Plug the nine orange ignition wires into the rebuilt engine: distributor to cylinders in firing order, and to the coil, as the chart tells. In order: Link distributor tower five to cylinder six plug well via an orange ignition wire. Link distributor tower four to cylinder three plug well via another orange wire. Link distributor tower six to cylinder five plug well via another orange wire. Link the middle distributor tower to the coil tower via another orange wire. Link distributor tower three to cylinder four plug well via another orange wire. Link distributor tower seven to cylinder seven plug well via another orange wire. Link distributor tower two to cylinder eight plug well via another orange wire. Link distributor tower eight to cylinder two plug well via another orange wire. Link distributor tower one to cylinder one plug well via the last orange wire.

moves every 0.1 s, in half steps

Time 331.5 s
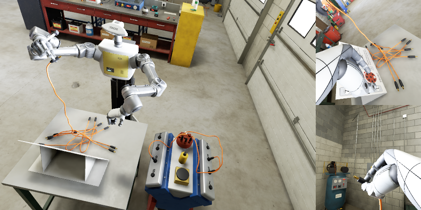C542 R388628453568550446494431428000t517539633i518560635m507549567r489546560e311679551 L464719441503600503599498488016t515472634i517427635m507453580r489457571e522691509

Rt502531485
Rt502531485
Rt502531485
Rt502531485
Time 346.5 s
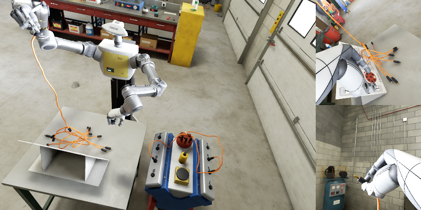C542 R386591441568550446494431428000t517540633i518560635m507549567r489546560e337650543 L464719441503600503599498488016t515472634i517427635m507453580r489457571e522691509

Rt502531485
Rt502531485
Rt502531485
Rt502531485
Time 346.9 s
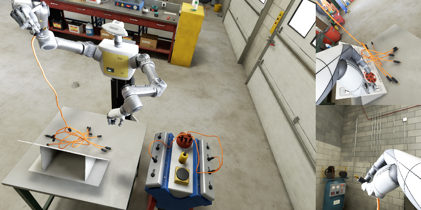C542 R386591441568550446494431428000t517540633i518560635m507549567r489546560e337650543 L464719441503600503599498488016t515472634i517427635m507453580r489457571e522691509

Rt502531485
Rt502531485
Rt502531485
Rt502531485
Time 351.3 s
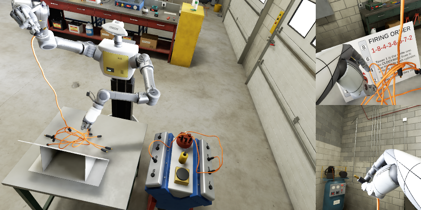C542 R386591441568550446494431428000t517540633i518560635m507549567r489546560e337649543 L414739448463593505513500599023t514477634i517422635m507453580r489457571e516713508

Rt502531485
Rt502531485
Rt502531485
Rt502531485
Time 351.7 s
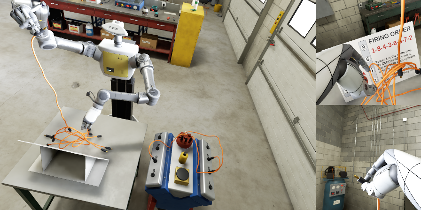C542 R386591441568550446494431428000t517540633i518560635m507549567r489546560e337649543 L414739448463593505513500599023t514477634i517422635m507453580r489457571e516713508

Rt502531485
Rt502531485 L501498502t500498500i499501500
Rt502531485 L496502501i499500500
Rt502531485 L488506501t501490498i501509498m500500499r500500499
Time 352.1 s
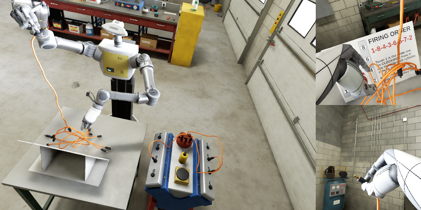C542 R386591441568550446494431428000t517540633i518560635m507549567r489546560e337649543 L413740448463593505513500599022t514475634i516422635m507453580r489457571e515713508

Rt502531485 L477514500t500499500i500501500m500501500r500500501e474500494
Rt502531485 L468520498500500500500t500498500i500502500r500500501e466504495
Rt502531485 L463524499t500488498i501511498m500500498r500500498
Rt502531485 L463526499t500501501i500499501m499500500r500499500
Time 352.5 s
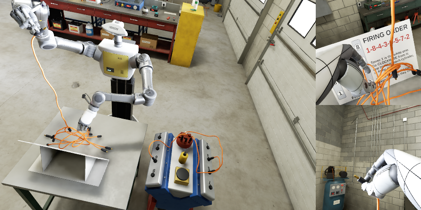C542 R386591441568550446494431428000t517540633i518560635m507549567r489546560e337649543 L406744447463593505513500599008t516466633i517431634m507453579r489457570e510714507

Rt502531485 L469528502i499497501r500500501
Rt502531485 L478528502500500500500m500500502r500500501
Rt502531485 L485528504
Rt502531485 L489526505
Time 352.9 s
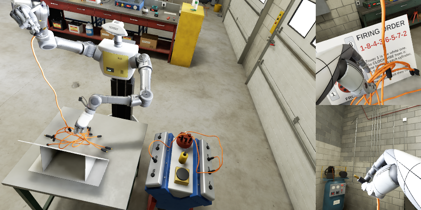C542 R386591441568550446494431428000t517540633i518560635m507549567r489546560e337649543 L401751447463593506514499599018t515473635i516425636m507453580r489457571e504717507

Rt502531485 L493520504
Rt502531485 L497512503
Rt502531485
Rt502531485 L501500504
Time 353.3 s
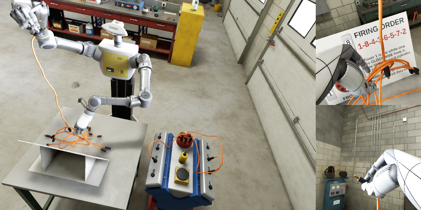C542 R386591441568550446494431428000t517540633i518560635m507549567r489546560e337649543 L400753447463593506513499599018t515473635i516425636m507453580r489457571e503720507

Rt502531485
Rt502531485
Rt502531485
Rt502531485
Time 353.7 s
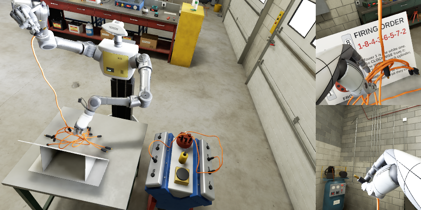C542 R386591441568550446494431428000t517540633i518560635m507549567r489546560e337649543 L400754447463593505513500599018t515473635i516425636m507453580r489457571e503720507

Rt502531485
Rt502531485 L503496503
Rt502531485
Rt502531485
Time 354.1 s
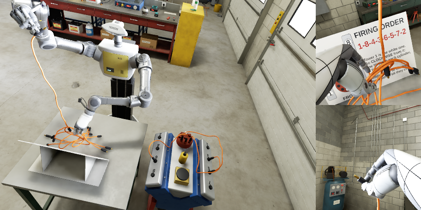C542 R386591441568550446494431428000t517540633i518560635m507549567r489546560e337649543 L400753447463593505513500599018t515473635i516425636m507453580r489457571e503720507

Rt502531485
Rt502531485
Rt502531485
Rt502531485
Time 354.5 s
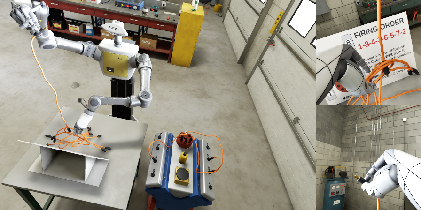C542 R386591441568550446494431428000t517540633i518560635m507549567r489546560e337649543 L400753447463593505513500599018t515473635i516425636m507453580r489457571e503720507

Rt502531485
Rt502531485
Rt502531485
Rt502531485
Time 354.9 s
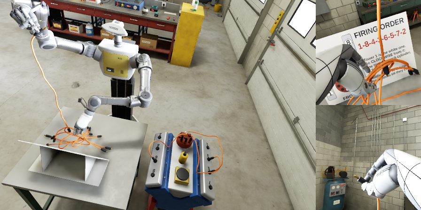C542 R386591441568550446494431428000t517540633i518560635m507549567r489546560e337649543 L400753447463593505513500599018t515473635i516425636m507453580r489457571e503720507

Rt502531485
Rt502531485
Rt502531485
Rt502531485
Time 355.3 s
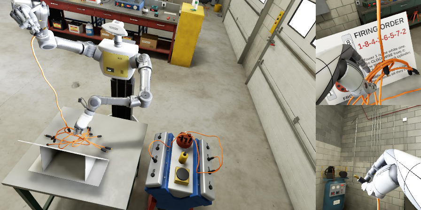C542 R386591441568550446494431428000t517540633i518560635m507549567r489546560e337649543 L400753447463593505513500599018t515473635i516425636m507453580r489457571e503720507

Rt502531485 Lt500497500i500502500
Rt502531485 Lt501493500i500505500
Rt502531485 Li500506500
Rt502531485 Lt501494500i500506500
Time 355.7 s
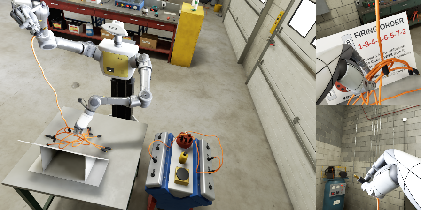C542 R386591441568550446494431428000t517540633i518560635m507549567r489546560e337649543 L400753447463593505513500599009t516467635i516430636m507453580r489457571e503720507

Rt502531485 Lt501495500i501506500
Rt502531485 Lt501495500i501506500
Rt502531485 Lt501495500i501506500
Rt502531485 Lt501495500i501506500
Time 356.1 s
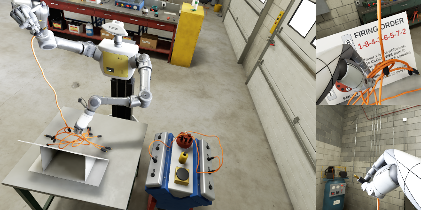C542 R386591441568550446494431428000t517540633i518560635m507549567r489546560e337649543 L400753447463593505513500599000t517461635i517437636m507453580r489457571e503720507

Rt502531485 Lt501495500i501506500
Rt502531485 Lt501495500i501506500
Rt502531485 Lt501494499i500507499
Rt502531485 Lt501492499i500508498
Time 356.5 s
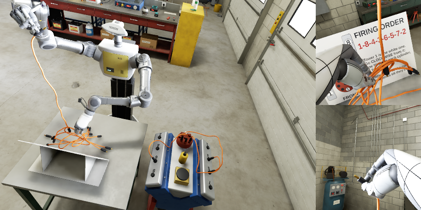C542 R386591441568550446494431428000t517540633i518560635m507549567r489546560e337649543 L400753447463593505513500599000t517460636i518440637m507453580r489457571e503720507

Rt502531485 Lt502491498i501507498
Rt502531485 Lt503478492i504520492m500500498r500500498
Rt502531485 Lt505465484i507534484m500500496r500500497
Rt502531485 Lt505459479i506541477r500500497
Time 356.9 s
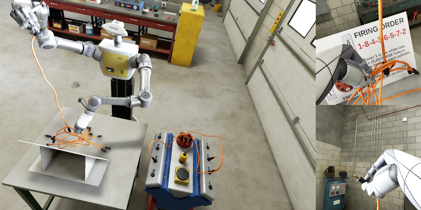C542 R386591441568550446494431428000t517540633i518560635m507549567r489546560e337649543 L400753447463593505513500599000t517457635i522441637m507453579r489456569e503720507

Rt502531485 Lt505461480m500500497r500500497
Rt502531485 Lt506460479m500500497r500500497
Rt502531485 Lt505462480i507537479m500500497r500500497
Rt502531485 Lt505462480m500500497r500499497
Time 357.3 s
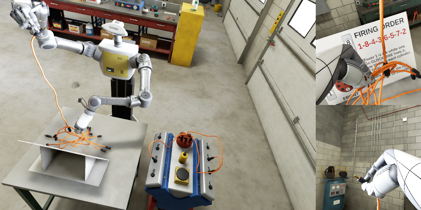C542 R386591441568550446494431428000t517540633i518560635m507549567r489546560e337649543 L400753447463593505513500599000t517456635i519443636m507453574r489456565e503720507

Rt502531485 Lt505462480m500500497r500499497
Rt502531485 Lt505462480m500500497r500499497
Rt502531485 Lt505462480m500500497r500499497
Rt502531485 Lt505462480m500500497
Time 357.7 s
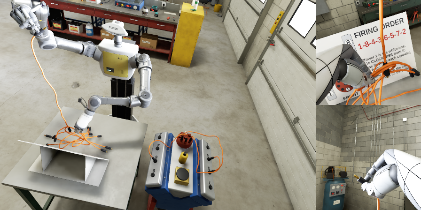C542 R386591441568550446494431428000t517540633i518560635m507549567r489546560e337649543 L400753447463593505513500599000t517456635i518443636m507453570r489455561e503720507

Rt502531485 Lt505462480m500499498r500499498
Rt502531485 Lt505462480m500499498r500499499
Rt502531485 Lt505462480m500499499
Rt502531485 Lt505462480
